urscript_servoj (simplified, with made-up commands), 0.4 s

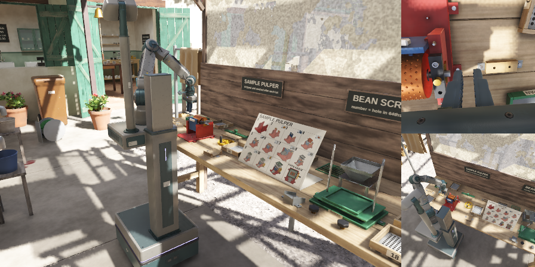R joints 29 36 -65 128 55 51 134, 136 -381 172, 12 -1 -99, 99 8 12, 14. Torso joints 569. Base. Camera -1582 695 652, 78 -54 -31, -57 -82 0
servoj([0.5118, 0.6364, -1.1389, 2.2279, 0.9639, 0.8820, 2.3339])
rq_move(223)
set_torso([0.569])
set_base([0.000, 0.000, 0.0000])

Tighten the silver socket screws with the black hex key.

servoj([0.6811, 0.6121, -0.7850, 2.1734, 1.2167, 0.8745, 1.7122])
